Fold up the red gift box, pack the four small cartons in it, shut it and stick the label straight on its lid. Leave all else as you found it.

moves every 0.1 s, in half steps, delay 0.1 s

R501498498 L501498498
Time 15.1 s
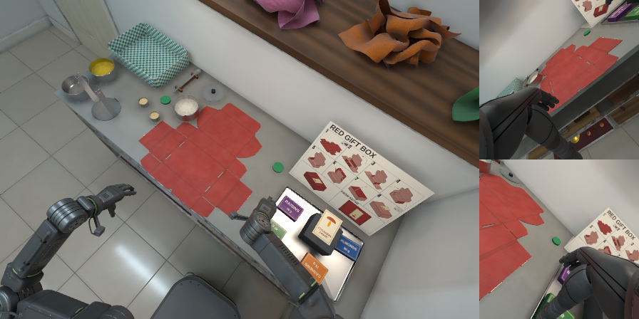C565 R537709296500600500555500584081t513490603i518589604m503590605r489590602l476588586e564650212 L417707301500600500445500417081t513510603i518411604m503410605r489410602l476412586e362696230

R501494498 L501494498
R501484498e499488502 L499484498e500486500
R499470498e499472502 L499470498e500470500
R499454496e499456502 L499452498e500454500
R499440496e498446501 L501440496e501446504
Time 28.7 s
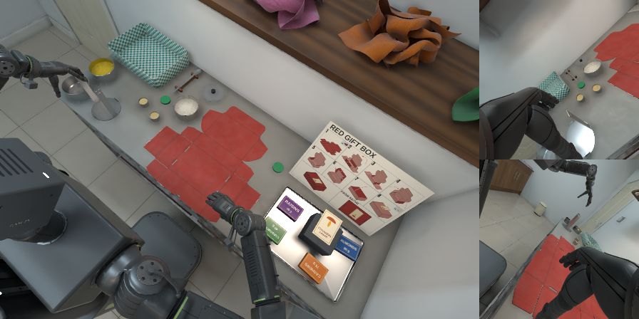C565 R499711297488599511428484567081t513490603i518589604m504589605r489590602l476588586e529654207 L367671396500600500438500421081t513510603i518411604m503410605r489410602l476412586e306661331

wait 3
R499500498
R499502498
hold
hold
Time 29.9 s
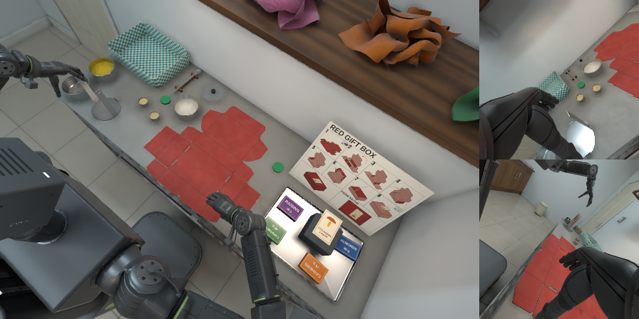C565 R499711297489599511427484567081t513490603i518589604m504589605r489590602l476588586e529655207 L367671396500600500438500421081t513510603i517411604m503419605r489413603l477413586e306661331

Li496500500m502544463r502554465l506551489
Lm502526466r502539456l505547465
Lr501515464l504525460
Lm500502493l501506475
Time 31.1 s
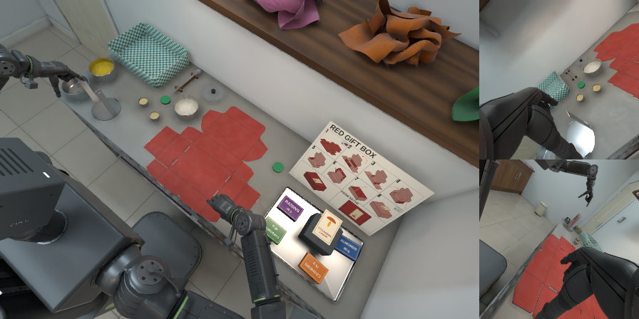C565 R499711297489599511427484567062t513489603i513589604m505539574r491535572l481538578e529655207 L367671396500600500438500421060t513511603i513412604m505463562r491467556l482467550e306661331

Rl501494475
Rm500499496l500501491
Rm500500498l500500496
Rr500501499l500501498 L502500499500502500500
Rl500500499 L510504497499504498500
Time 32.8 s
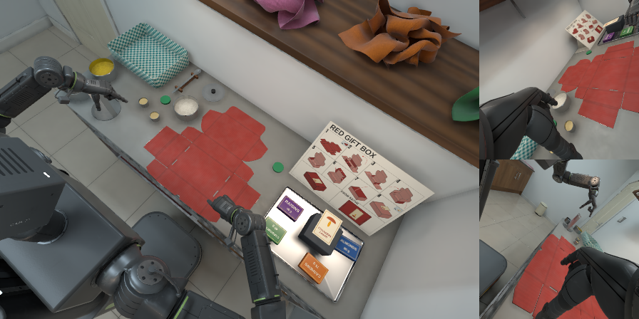C565 R499712297489599511427485567060t513490603i513588604m505537562r491534555l482533550e529655207 L407684383511599494403510476060t513511603i513412604m505463562r491467556l482467550e318669349

L593522425504560489500e541496552
L582522423505558491500e538490549
L568524424507556492500e536484546
L555524427508552494500e529480541
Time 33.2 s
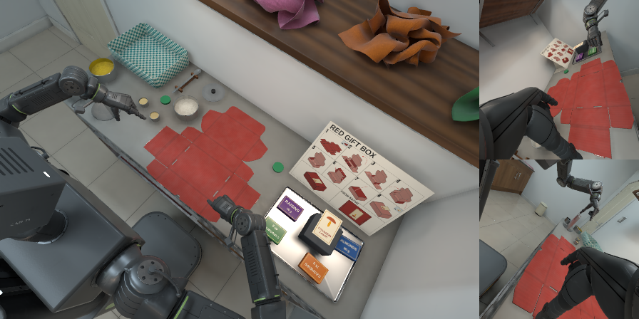C565 R499712297489599511427485567060t513490603i513588604m505537562r491534555l482533550e529654207 L422688371514599493401514510060t513511603i513412604m505463562r491467556l482467550e325667357

L540526431506548495500e525472536
L529526437505542496500e522468531
L517526444503538498500e515464526
L509526450503532498500e510466520
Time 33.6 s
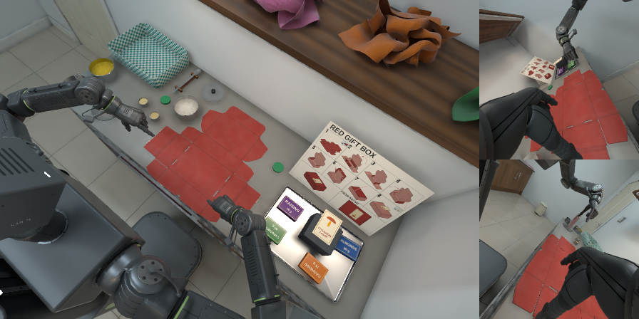C565 R499711297489599511427484567060t513490603i513588604m505537562r491534555l482533550e529655207 L427692361513599493407515533060t513511603i513412604m505463562r491467556l482467550e329662363

L502526458503528498500e507468515
L497524464502522499500e503474510
L492522471502518499500e501472507
L490520475500514500500e502476506
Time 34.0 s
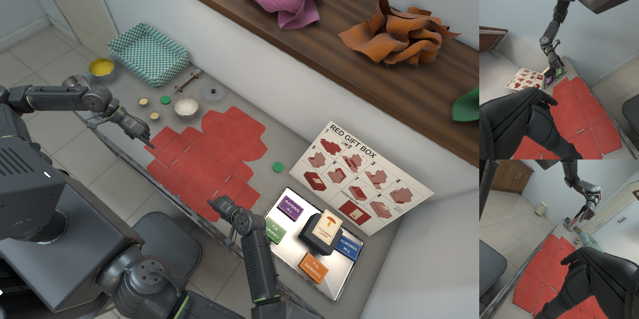C565 R499711297489599511427484567060t513490603i513588604m505537562r491534555l482533550e529654207 L428697354513599492413515547060t513511603i513412604m505463562r491467556l482467550e330657365

L490516480500512500500e500484503
L490512485e498488501
L491508489500506500500e497492500
L494506492e498490501
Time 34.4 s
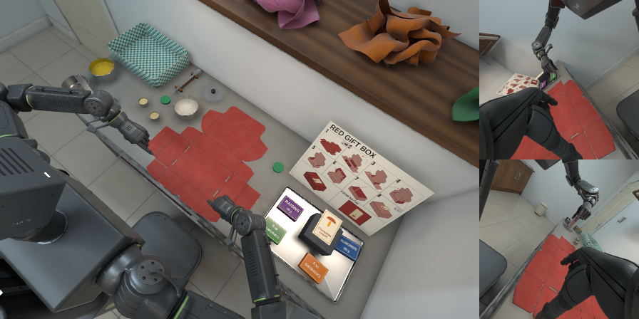C565 R499712297489599511427484567060t513490603i513588604m505537562r491534555l482533550e529655207 L427699351513599492416515553060t513511603i513412604m505463562r491467556l482467550e329654365

Le501494502
hold
hold
hold
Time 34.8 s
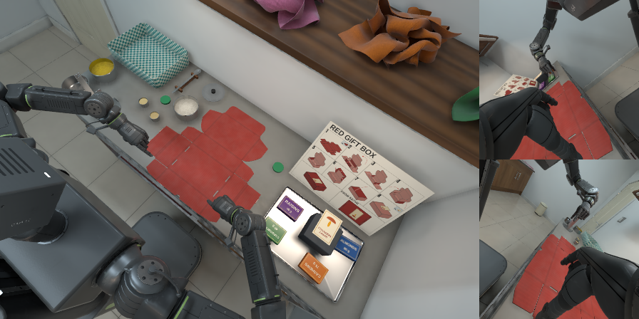C565 R499712297489599511427484567060t513490603i513588604m505537562r491534555l482533550e529655207 L426700351513599492417515554060t513511603i513412604m505463562r491467556l482467550e329653365

hold
hold
L499498498
L498498497
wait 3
R496514495500496500500t500503501i500496501 L499534498500502497500t500497501i500503501
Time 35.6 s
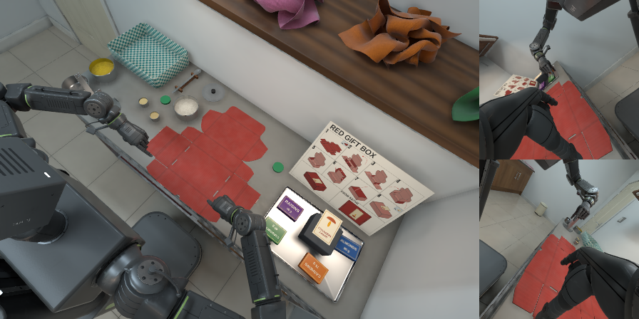C565 R499712297489599511427484567060t513490603i513588604m505537562r491534555l482533550e529655207 L426700350513599492417515554060t513511603i513412604m505463562r491467556l482467550e329653365

R494530492500494500500t500508501i500491499 L502570499t500492501i500508498
R494548492t500511497i500488492 L500598497t500489497i500512493
R495560497t500512493i500490490 L499606498t500489493i500512489
R496568498t500511487i500491487 L499608498t500489488i500511488
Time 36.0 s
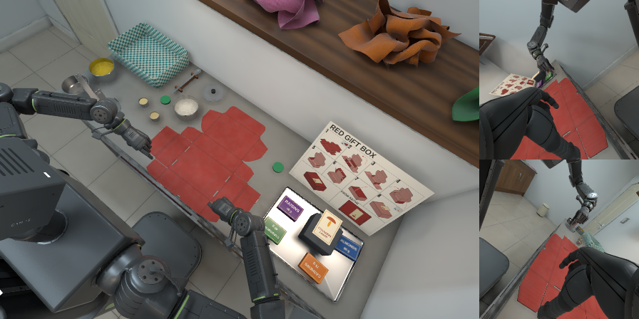C565 R499718296488599510426484565042t513501602i513574599m505537562r491534555l482533550e529657208 L426713350514599491418516554042t513499602i513426599m505463562r491467556l482467550e331658366

R498566497t500510489i500497494 L499602498t500490489i499503494
R499548498t499504493i500496495 L499572498t500495493i500504496
Rt500504497 L498538497t500497497i500499500
R499508498t500504501i501494498m500500499r500500499l500500499 Lt500495500i501507498m500500499r500499498l500500499
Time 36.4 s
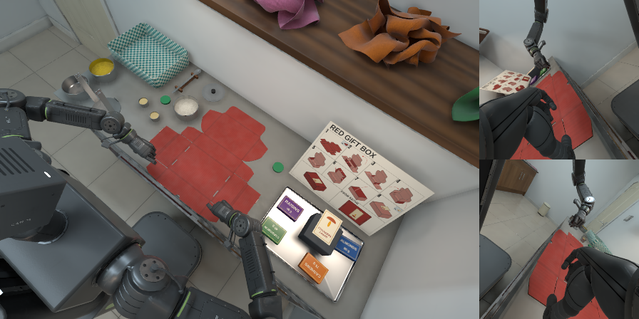C565 R499727296488599510426484565031t513510591i513568591m505537562r491534555l482533550e529661210 L426727350514599491418516554031t513491591i513431592m505463562r491467556l482467550e333664366

Rt500501499i500499500m500499500r501500500 L499502498t500500499i500501500m501500500r500500499l501500500
Rt500500499m500499500 Lt500496500i501504499m500500499r500500499
Rm500500501r500500501l501500500 Lt500501499i500498500m500500501r500500501
hold
hold
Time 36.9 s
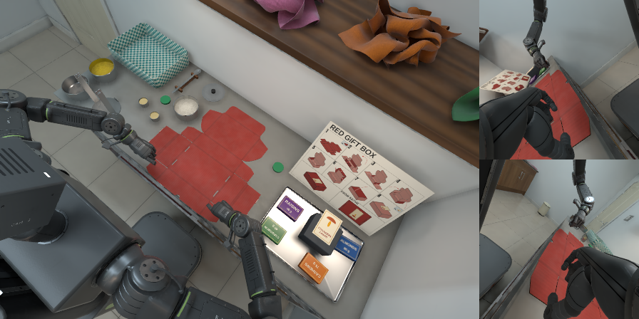C565 R498728296488599510426484565028t513511590i513567591m505537563r492534556l482533550e529661209 L426727350514599491418516554028t513489591i513433591m505463563r491466556l483467550e333664366

R498496501
hold
hold
hold
R497536500 L499536496
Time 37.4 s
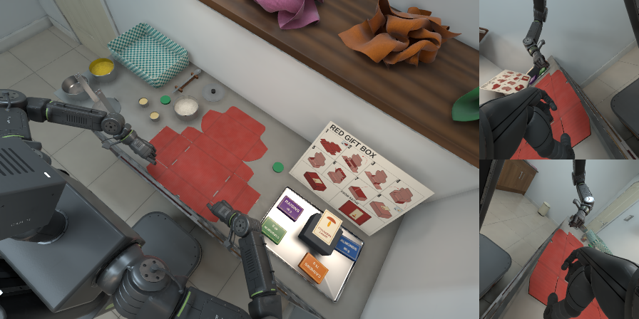C565 R498727296488599510426484565028t513511590i513567591m505537563r492534556l482533550e529661210 L426727350514599491418516554029t513489591i513433591m505463563r491466556l483467550e333664366

R494570499 L501570494
R493584501 L502582493
R493570501 L502568493
R494542499 L502540496
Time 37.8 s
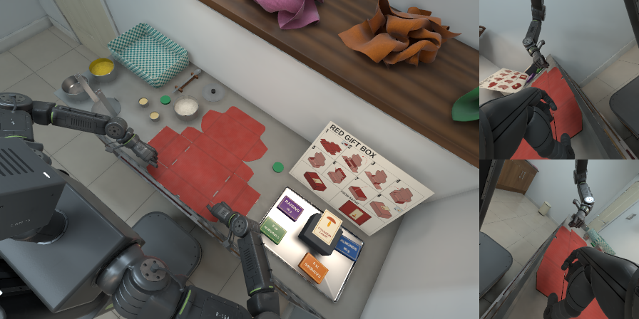C565 R498737296488599510426484565028t513511590i513567591m505537563r492534556l482533550e528667212 L427737350514599491418516554029t513489591i513433591m505463563r491466556l483467550e335670365

hold
hold
L499508498
hold
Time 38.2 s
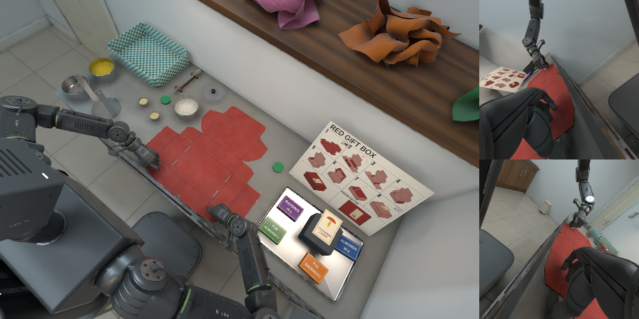C565 R497740296489599510426485565028t512512590i513567591m505537563r492534556l482533550e528668213 L427740349513599492418516554028t513488590i513433591m505463563r491466556l483467550e336671366

hold
R492504506 L506504495
R485500510e504502512 L513500490
R483500511t501499501 L514500489
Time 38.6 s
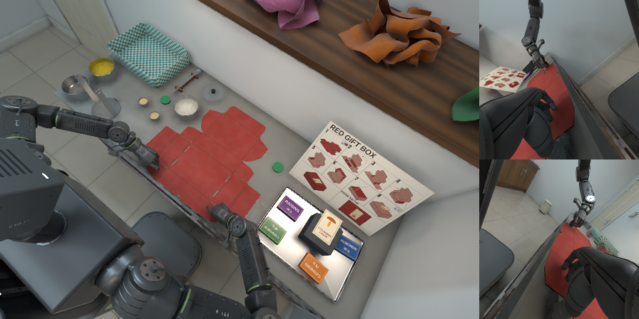C565 R497740297489599510426485565028t512511590i513567591m505537563r492534556l482533550e528668213 L427740349513599492417515554028t512489590i513433591m505463563r491466556l483467550e336671366

R486500508 L511500489t501501500
R491500505 L507500492
R492500503501498502500 L505500494
R494492502 L503492495
